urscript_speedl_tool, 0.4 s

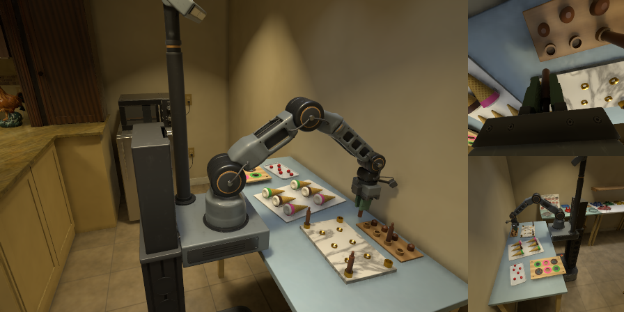R 503 560 903, 2 100 0, 21 0 -98, 15. Base. Camera 1522, 0 37 93, 100 -1 0

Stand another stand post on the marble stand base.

speedl(in_tool([-0.131, -0.070, 0.018, 0.00, 0.00, -0.25]), a=5)
rq_move(255)
set_base([0.000, 0.000, 0.000])
